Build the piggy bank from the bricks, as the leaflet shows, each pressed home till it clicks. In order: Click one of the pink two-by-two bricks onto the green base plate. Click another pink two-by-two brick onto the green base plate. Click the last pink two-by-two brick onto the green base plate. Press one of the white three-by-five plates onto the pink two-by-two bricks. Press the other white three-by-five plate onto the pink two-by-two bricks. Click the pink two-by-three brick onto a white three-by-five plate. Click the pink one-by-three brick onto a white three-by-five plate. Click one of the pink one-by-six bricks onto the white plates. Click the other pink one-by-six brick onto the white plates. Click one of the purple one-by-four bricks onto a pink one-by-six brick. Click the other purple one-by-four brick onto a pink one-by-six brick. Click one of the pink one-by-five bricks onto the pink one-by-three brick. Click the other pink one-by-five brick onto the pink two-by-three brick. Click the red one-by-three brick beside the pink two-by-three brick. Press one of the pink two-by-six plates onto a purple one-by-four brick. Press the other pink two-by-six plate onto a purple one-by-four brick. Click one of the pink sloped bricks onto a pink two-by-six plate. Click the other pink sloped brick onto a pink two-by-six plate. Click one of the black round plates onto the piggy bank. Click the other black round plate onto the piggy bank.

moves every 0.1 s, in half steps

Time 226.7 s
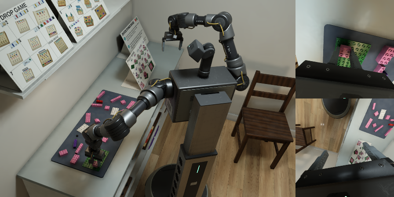C541 R553747667500600500403500477110e615672628 L441862507500600500405500531031e477750482

L500508500
L502512500
L502516500
L502520500
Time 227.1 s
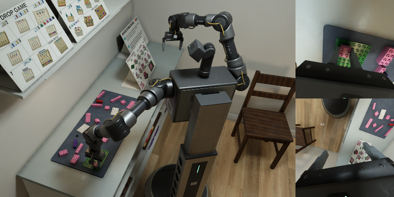C541 R554747667500600500403500477110e615671628 L441863507500600500405500531031e476751482

hold
hold
hold
L502508500
L502502500500500498510
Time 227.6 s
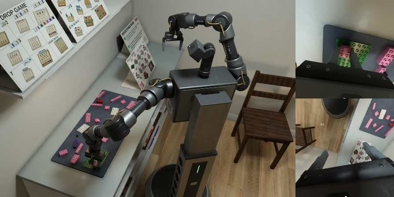C541 R553747667500600500403500477110e615672628 L441863507500600500405500531031e476751482

L502500500500500500509
hold
hold
L500496500
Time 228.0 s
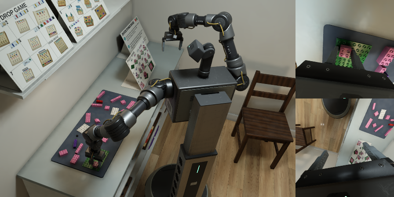C541 R553747667500600500403500477110e615672628 L441863507500600500405500531040e477750482

L500486500
L500476502
L502464510
L501460520
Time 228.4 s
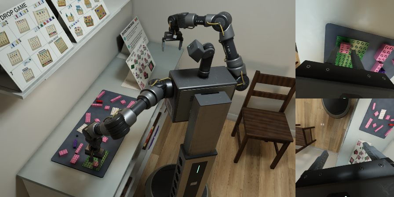C541 R553747667500600500403500477110e615672628 L441858509500600500405500531040e477747482

L501470536500498500500e490490508
L500488554500496498504
L499500576
L501502590500496500506
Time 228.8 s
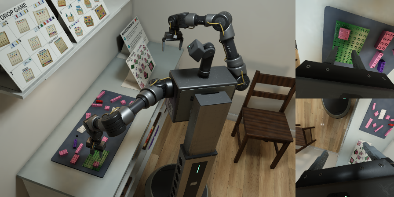C541 R553747667500600500403500477110e615671628 L441855521500600500404500529046e472746485

L502502602500496500500
L504500610500494500500e436526552
L502500614500494500500
L502500614500494500500
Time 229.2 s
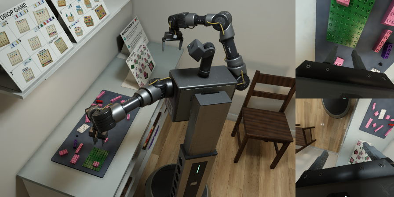C541 R553747667500600500403500477110e615671628 L441855544500600500403500525046e460750495

L502502614500496500500
L502502616502496500500e433516590
L502500616502494500500e439518594
L502500614500494500500e442518600
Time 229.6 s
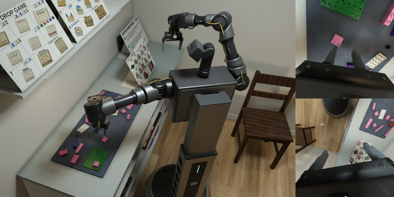C541 R553747667500600500403500477110e615671628 L442856568500600500402500521046e445753514

L502500612500496500500
L504502614500496500500
L504502612500494500500
L502500612500494500500
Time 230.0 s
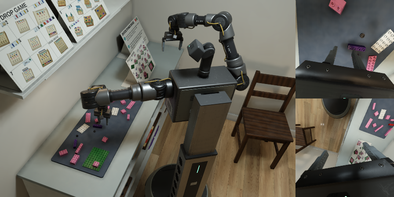C541 R553747667500600500403500477110e615671628 L442856592500600500402500517046e435754538

L502500612500494500500
L502500612
L502500614500496500500
L502500610500494500500e500496610
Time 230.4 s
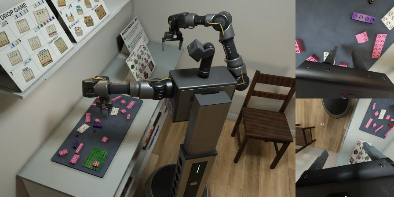C541 R553747667500600500403500477110e615671628 L442856615500600499401500514046e432755562

L502500602502494500500e506496604
L503500590502496500500
L503502574
L502504556500498500500
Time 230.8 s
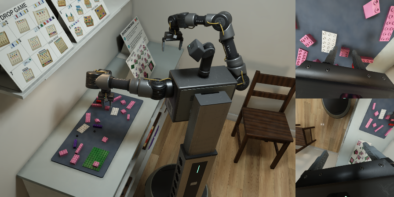C541 R553747667500600500403500477110e615671628 L443857633500600500401500511046e434755581

L501508536
L499514520
L500512508
L500508502
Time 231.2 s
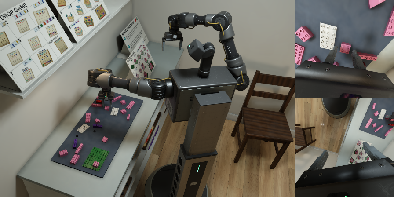C541 R553747667500600500403500477110e615671628 L443859637501600500401501511046e435756587

hold
hold
L500500500
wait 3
L500512500
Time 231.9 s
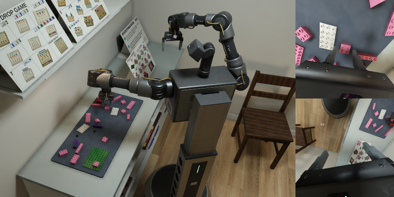C541 R553747667500600500403500477110e615671628 L443860637500600500401500511046e435756587

L500524500
L500526500
L498520500
hold
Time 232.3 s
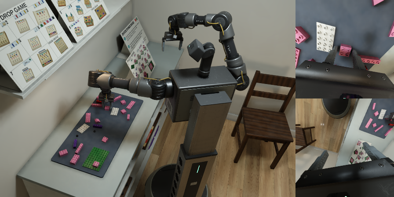C541 R553747667500600500403500477110e615671628 L442864637500600500401501511046e436759588

hold
hold
L502500500500500502460
L502500500500500502460
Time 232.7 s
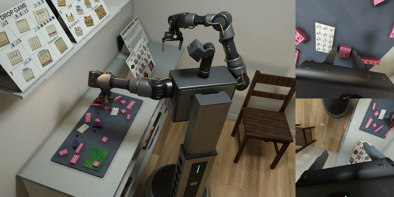C541 R553747667500600500403500477110e615671628 L442865637500600500401500511043e436759588

L500500500500500500460
L500500500500500498464
hold
hold
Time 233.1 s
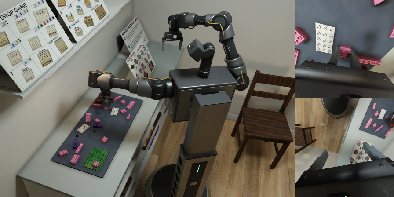C541 R553747667500600500403500477110e615671628 L442865637500600500401501511031e436759588

L500492500
L500480500
L500468496
L502458486
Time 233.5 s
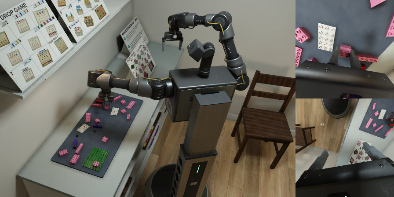C541 R553747667500600500403500477110e615671628 L442860636500600500401500511031e435757587

L501464472
L501478458500502500500
L502492438500504500500e488490442
L503498422500504500500e489490426
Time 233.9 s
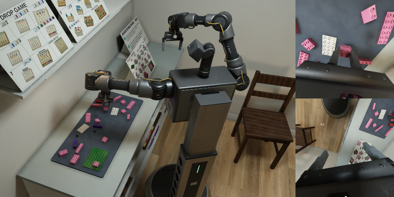C541 R553747667500600500403500477110e615671628 L443856626500600500401500512031e433755577

L503500406500504500500
L504500396500506500500
L504500388500506500500
L504498390500506500500
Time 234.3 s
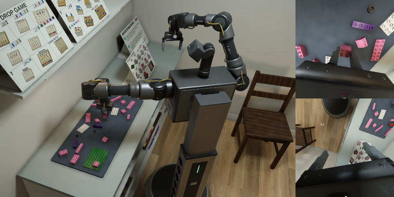C541 R553747667500600500403500477110e615672628 L443856604500600501401500516031e432755556

L504500390498506500500
L504500390498506500500
L504500386500506500500
L504498388500504500500
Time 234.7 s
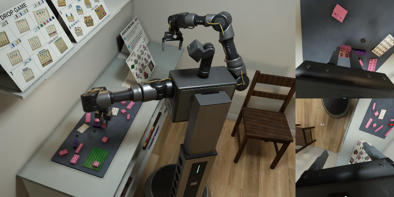C541 R553747667500600500403500477110e615672628 L444856581500600500402500521031e437755532

L504500390500504500500e548498390
L504500390498506500500e552494392
L504500390500506500500e562492394
L504500388500506500500e567484402
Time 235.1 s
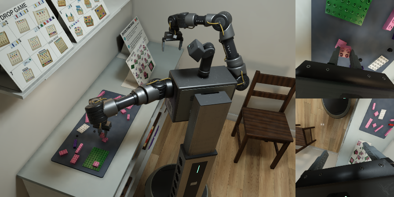C541 R553747667500600500403500477110e615671628 L445856558500600500403500524031e448753510

L504500388500506500500e571484406
L502498390498506500500e571486418
L502498396500504500500
L503500404500504500500
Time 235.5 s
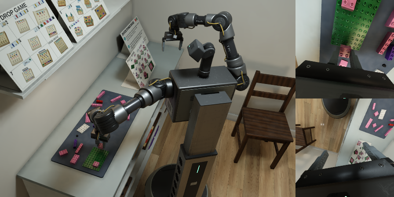C541 R553747667500600500403500477110e615671628 L445856535500600500404500528031e463750492

L503502420
L502506440498504500500
L501512458
L501520474
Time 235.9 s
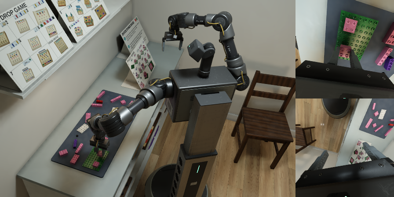C541 R553747667500600500403500477110e615671628 L446858524500600499405500530031e471748486

L500522486
L500518496e504520496
L500512500e504518496
Le500506496
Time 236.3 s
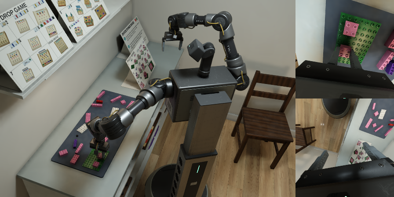C541 R553747667500600500403500477110e615671628 L446861522500600499405500530031e472751485

hold
hold
L500500502
hold
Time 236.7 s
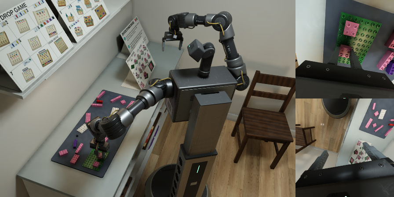C541 R553747667500600500403500477110e615671628 L446861523500600499405500530031e472751485

hold
L500502500502502500500
L500504500
L500506500
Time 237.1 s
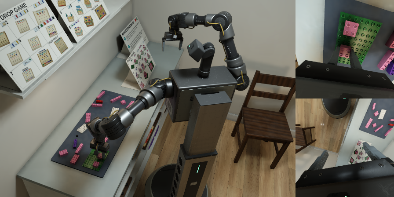C541 R553747667500600500403500477110e615671628 L446862523500600500405500531031e472752485

L500506500
L500508500
L500512500
L500516500
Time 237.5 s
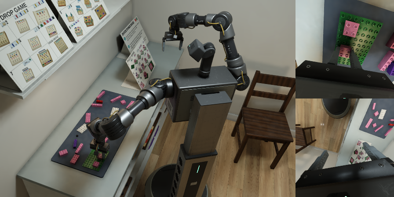C541 R554747667500600500403500477110e615671628 L446863523500600500405500531031e472752485

L500518500
L500516500
hold
hold
L500508500
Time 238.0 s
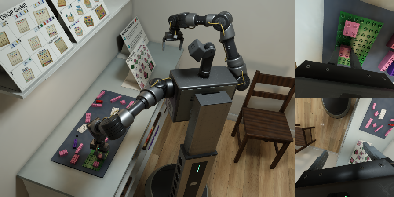C541 R554747667500600500403500477110e615671628 L446863523499600500405500531031e471753485

L500502500500500498510
L500502500500500498509
hold
hold
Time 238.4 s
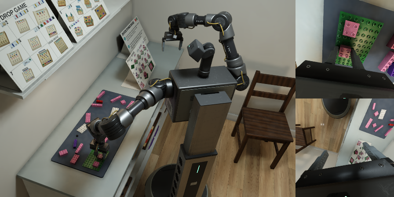C541 R553747667500600500403500477110e615671628 L445864523500600500405500531039e471753485

L500496500
L500490500
L502482502
L504476510
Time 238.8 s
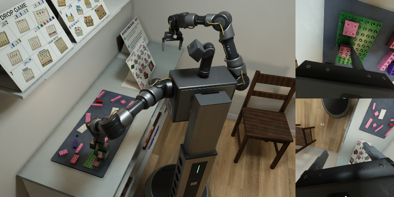C541 R553747667500600500403500477110e615671628 L446862523500600500405500531040e471751485

L507472522500504502500
L513480538500506500500
L516490555500508500504
L519496577500512500500e455514532
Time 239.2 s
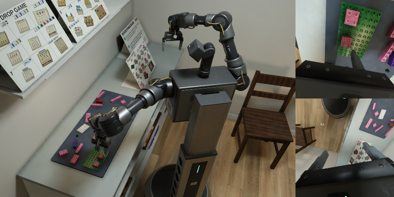C541 R553747667500600500403500477110e615671628 L448858530500600500406500534043e468749488

L523496593500516500503e442516548
L526496605500516500500e430518564
L530496611500516500500e421516583
L532496611500518500500e421516597
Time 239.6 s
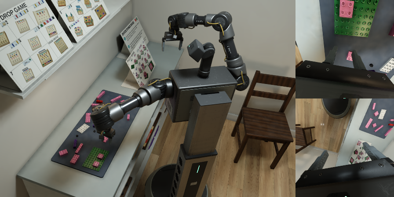C541 R553747667500600500403500477110e615671628 L453857551500600500410500545046e455752501

L532496613500518498500e420514611
L530496613500518498500e426512625
L530496613500518500500e433510638
L530494613500518500500e441502644
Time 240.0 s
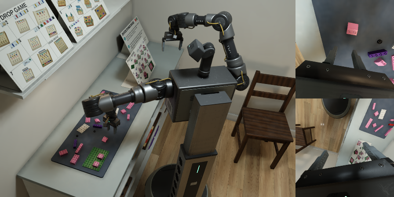C541 R553747667500600500403500477110e615671628 L459856574500600500417500556046e439755526

L532494613500516500500
L532496611500516500500
L532496613500518500500
L532496611500518500500
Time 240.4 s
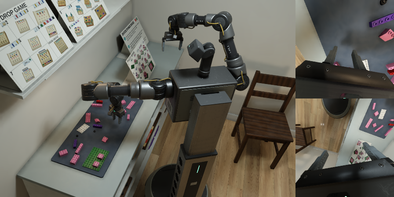C541 R553747667500600500403500477110e615671628 L466855598500600500425500566046e432755558

L530494609500518500500
L528494603502516500500
L527496595502514500500
L521500577500512500500
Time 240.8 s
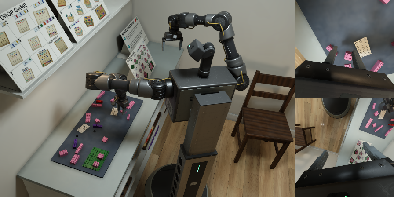C541 R553747667500600500403500477110e615671628 L472854620500600500433500574046e434756582

L516504559500510500500
L511514540
L505522522502504500500
L502522508
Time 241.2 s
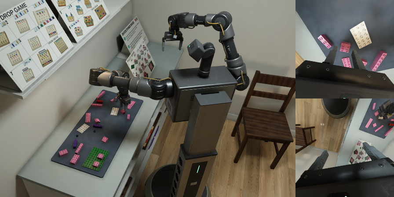C541 R553747667500600500403500477110e615671628 L474857629500600500437500578046e437758592

L500516502
L502510500
hold
hold
